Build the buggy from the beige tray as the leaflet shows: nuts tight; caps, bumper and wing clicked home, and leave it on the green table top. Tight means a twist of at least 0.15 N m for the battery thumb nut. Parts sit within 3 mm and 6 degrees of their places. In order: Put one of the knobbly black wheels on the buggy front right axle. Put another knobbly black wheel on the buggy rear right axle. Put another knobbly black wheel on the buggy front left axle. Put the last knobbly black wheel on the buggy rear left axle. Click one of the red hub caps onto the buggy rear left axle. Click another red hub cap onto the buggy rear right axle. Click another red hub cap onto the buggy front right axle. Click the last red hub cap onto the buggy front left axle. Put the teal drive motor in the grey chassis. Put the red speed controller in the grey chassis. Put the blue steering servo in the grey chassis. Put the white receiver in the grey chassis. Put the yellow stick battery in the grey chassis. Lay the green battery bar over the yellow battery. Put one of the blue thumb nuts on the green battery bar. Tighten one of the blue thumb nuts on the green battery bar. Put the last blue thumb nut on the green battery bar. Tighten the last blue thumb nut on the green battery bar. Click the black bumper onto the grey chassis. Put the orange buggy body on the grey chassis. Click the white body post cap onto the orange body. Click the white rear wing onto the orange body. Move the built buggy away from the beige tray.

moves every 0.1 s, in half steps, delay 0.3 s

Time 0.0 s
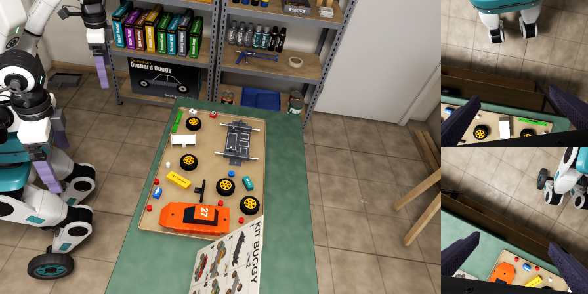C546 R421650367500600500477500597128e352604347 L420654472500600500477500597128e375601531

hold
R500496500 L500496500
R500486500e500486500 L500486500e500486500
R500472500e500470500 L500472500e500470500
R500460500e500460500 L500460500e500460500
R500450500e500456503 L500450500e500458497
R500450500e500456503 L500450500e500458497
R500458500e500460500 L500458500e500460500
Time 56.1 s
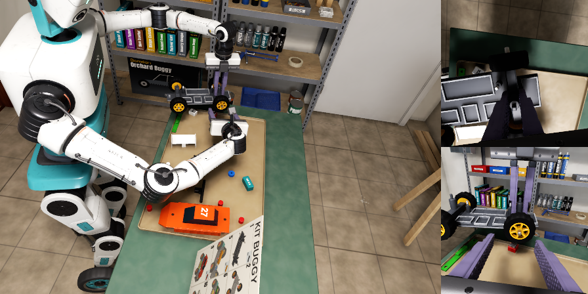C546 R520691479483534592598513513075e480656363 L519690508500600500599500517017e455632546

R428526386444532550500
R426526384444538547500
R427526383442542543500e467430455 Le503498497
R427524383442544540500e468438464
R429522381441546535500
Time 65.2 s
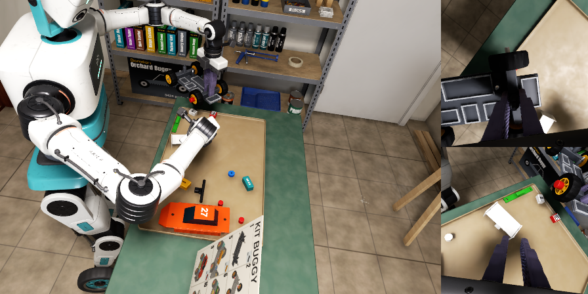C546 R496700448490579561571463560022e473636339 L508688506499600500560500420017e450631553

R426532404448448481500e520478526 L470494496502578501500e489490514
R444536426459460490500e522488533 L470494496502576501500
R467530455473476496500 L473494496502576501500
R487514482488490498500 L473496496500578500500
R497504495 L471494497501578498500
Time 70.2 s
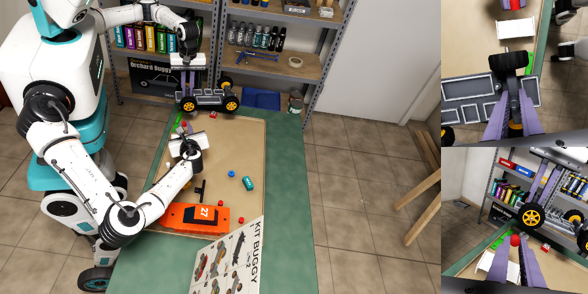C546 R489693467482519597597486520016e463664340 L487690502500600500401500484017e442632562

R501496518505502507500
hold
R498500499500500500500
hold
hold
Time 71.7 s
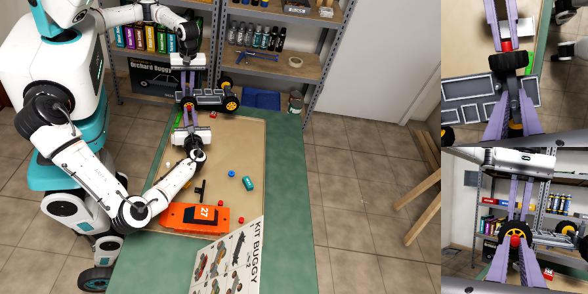C546 R490690482484500599599500516016e463675352 L487690502500600500401500484017e442632562

R479490519 L505494465491504495500
R480490522502496501500 L506494467489504494500
R481492523 L505494471489502494500
R489496520 L504498485494498495500
R496500515500498500500 L504500498497498497500
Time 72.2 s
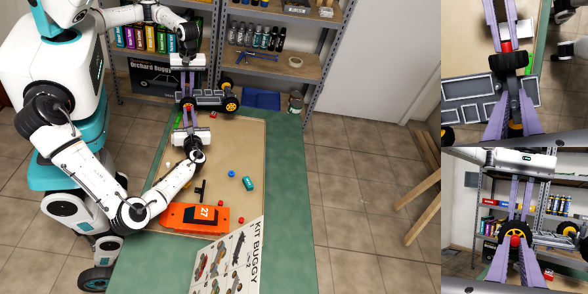C546 R490690481484499599599500516016e462675351 L487689501500600500401500486017e443632561

R501502508498500499500 L503500505498498499500
R503504503 L500500510501496498500
R503504500500500500500 L500500510
hold
hold
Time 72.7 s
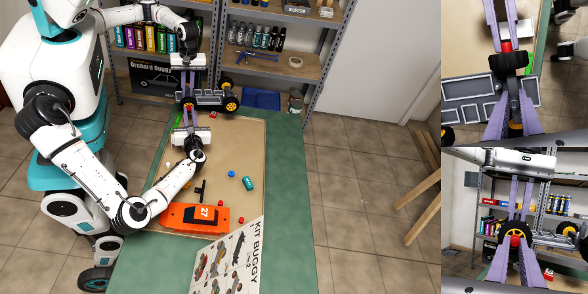C546 R490690482483500599599500517016e463675352 L487689502500600500401500484017e442632561

hold
hold
hold
R504500495500502500510
hold
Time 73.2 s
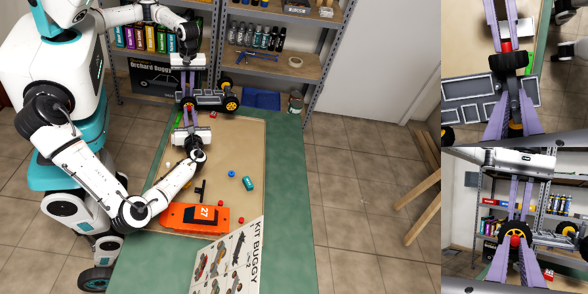C546 R490690482483500599599500517016e463675352 L487690502500600500401500484017e442632562

hold
R501500496
R503502480496500499500
R516504448490500497500
R530512421478500492500e508440445 L505502481500494497500
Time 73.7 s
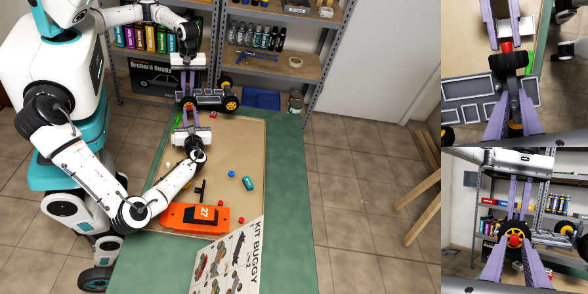C546 R490691482484500599599500516026e463675352 L487690503500600500401500484017e442632562

R542520406463498488500 L513508449500484497500
R553522396454498486500 L519516425501478498500
R558526393450496486500 L520518418500478497500e552504439
R558526393448496484500 L518516420500478497500e546506439
R559524391447496483500 L519516423501476496500e543508437
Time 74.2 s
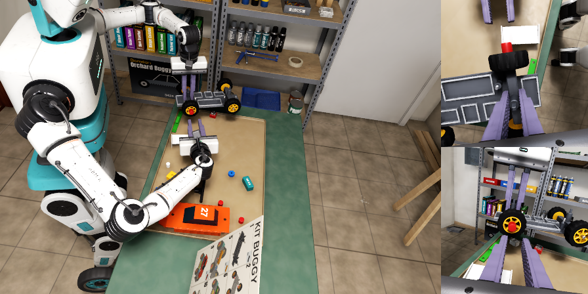C546 R498694463485522596599497516026e465663341 L488691495500600500403500475017e445633558

R556526389447494486500 L519518423498476496500e539510436
R559522388447494486500 L518516420498476496500e535506434
R559522388447494486500 L517516421500476497500
R559520385447492486500 L520514421500476497500
R559520385446492487500 L520516421498476496500
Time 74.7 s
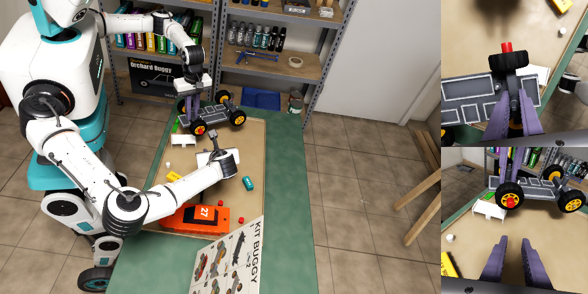C546 R516701430489570570597491524026e469638334 L494697471500600500413500451017e460636537

R559520385446492487500 L520518421501476496500
R557518387448490489500e523468529 L519518423501476496500
R557516387446490490500e526470534 L517518424500476497500
R548516408455492492500e522480533 L514526437500478497500
R528518446474494494500 L511542458500478497500
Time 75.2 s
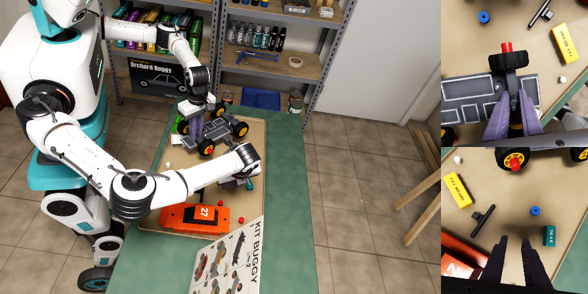C546 R533707398496596527594494535026e474629339 L500703449500600501427501432017e467638516

R517520470485496496500 L506550479500482497500
R513520477487498497500 L502550494500490497500
R508514483490498500500 L501534498
R503506493
L498500499501500498500
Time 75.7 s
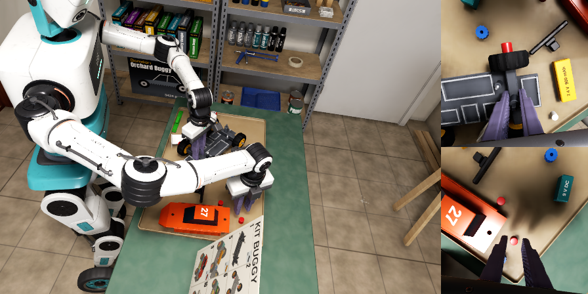C546 R541711382500600503592499540026e477627344 L502713439501600500440500420017e467643506

hold
hold
hold
hold
hold
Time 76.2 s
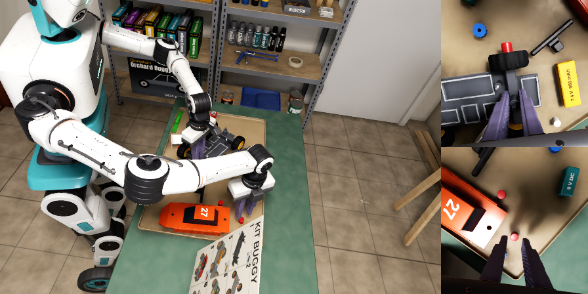C546 R542712381500600500592500540026e478627345 L502716439501600500440501420017e467645505

L502500501500500500510
L502500501502500501509
hold
hold
L500500500
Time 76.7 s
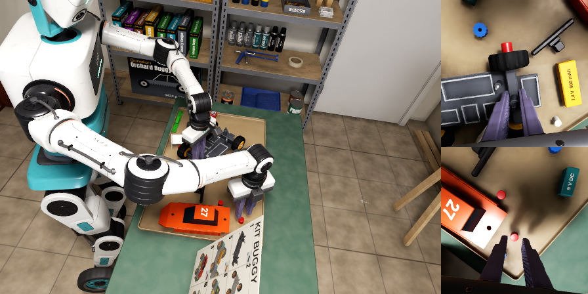C546 R542712381500600500592500540026e478627345 L502716439500600500440501420017e467645505

hold
L500500500
L500474500
L500436500
L502410504
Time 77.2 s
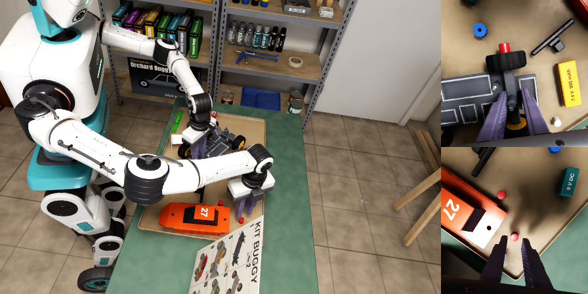C546 R542712381500600500592500540026e478627345 L502716439501600501440501420026e467645505

L504402508
L521424528
L543460555
L558490578
L567508589499500502500
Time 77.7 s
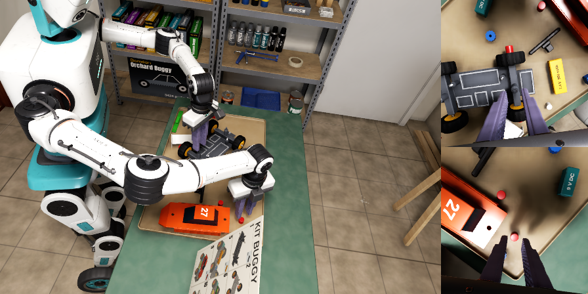C546 R542712381500600500592500540026e478627345 L503697440501600501440501420026e468636506

L571514593
L571516590
L556524574
L538534551
L521528528
